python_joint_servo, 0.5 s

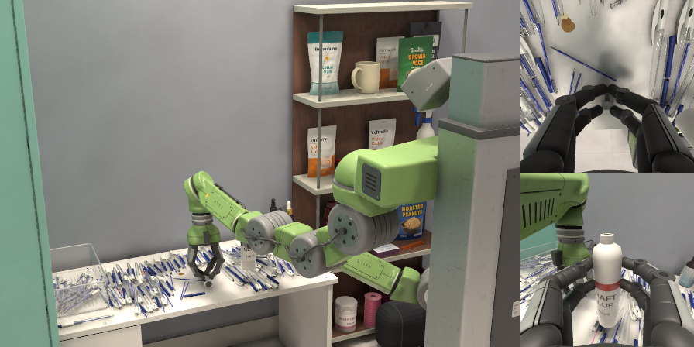R joints -48 -1 48 64 130 40 -64, 599 248 160, 89 45 -9, 46 -89 1, 34, tips 19 -24 146, 18 26 146, -18 25 146, -18 -24 146. L joints 16 51 25 28 54 -143 124, 635 371 36, -12 1 -99, -9 -100 0, 0, tips 18 7 146, 18 -7 146, -18 -14 146, -18 12 145. Torso joints 172. Camera -1031 901 867, 88 -37 -29, -39 -92 -1
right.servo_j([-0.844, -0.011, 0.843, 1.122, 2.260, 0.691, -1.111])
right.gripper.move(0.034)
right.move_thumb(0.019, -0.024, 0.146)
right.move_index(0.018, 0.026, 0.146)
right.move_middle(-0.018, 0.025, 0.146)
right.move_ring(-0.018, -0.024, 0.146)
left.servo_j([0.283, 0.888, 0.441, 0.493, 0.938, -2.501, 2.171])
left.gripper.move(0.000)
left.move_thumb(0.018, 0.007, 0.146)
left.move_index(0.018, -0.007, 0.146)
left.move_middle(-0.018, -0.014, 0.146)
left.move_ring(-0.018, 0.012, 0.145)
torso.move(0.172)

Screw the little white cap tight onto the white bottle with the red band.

right.gripper.move(0.019)
right.move_thumb(0.019, 0.010, 0.130)
right.move_index(0.017, -0.022, 0.118)
right.move_middle(-0.019, -0.022, 0.118)
right.move_ring(-0.019, 0.021, 0.120)
left.servo_j([0.277, 0.943, 0.386, 0.448, 0.917, -2.500, 2.163])
left.gripper.move(0.029)
left.move_thumb(0.018, 0.023, 0.146)
left.move_index(0.018, -0.022, 0.146)
left.move_middle(-0.018, -0.023, 0.147)
left.move_ring(-0.018, 0.023, 0.146)
